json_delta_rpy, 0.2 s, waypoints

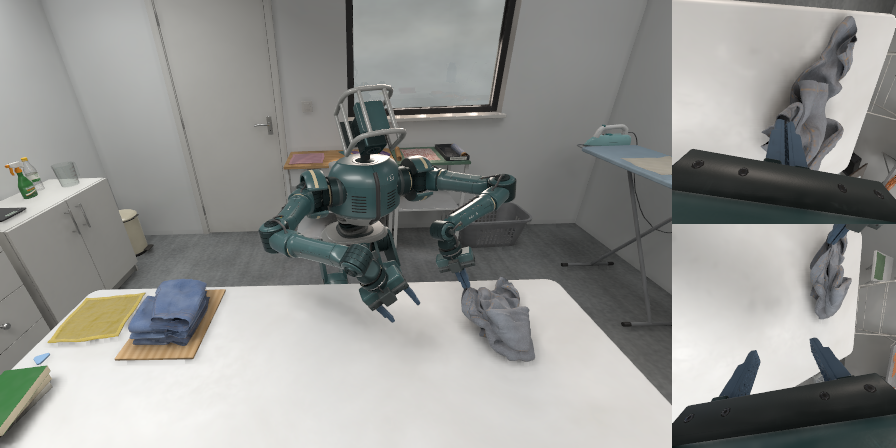R 584 -116 200, 7 58 -81, 11 81 58, 70. L 451 187 103, 26 36 -90, 53 72 44, 2. Base. Camera 1175 -458 803, -85 25 -46, 30 95 -4

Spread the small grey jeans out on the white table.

{"right": {"position": {"x": -0.4, "y": 0.2, "z": -0.1}, "rotation": {"roll": 0.2, "pitch": -0.1, "yaw": -0.1}}, "left": {"position": {"x": -3.3, "y": -15.8, "z": 34.1}, "rotation": {"roll": -1.0, "pitch": 0.5, "yaw": 1.5}, "grip": 0.00}, "base": {"forward": -0.1, "left": 0.3, "turn_left": 0.0}}
